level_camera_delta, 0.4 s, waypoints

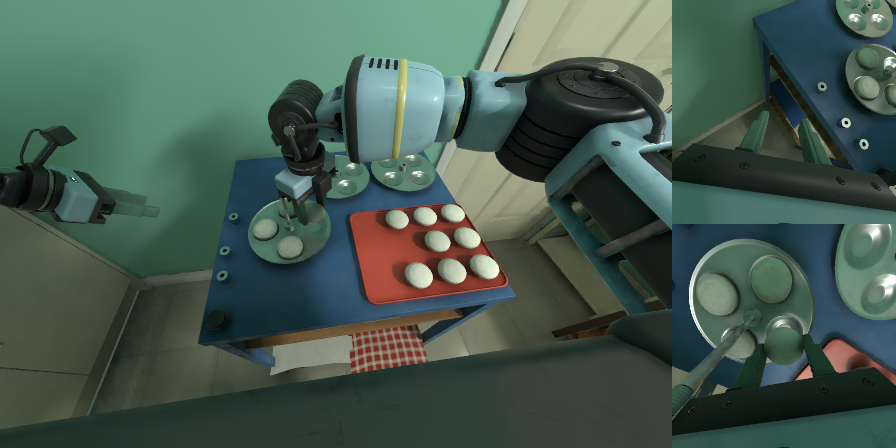R -52 366 318, 0 100 0, 60 0 80, 50. L -390 339 308, 36 80 48, 80 0 -60, 42. Base. Camera 1248, 0 79 61, 100 0 0

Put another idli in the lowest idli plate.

R501512500500500500498 L500500500 B500500500
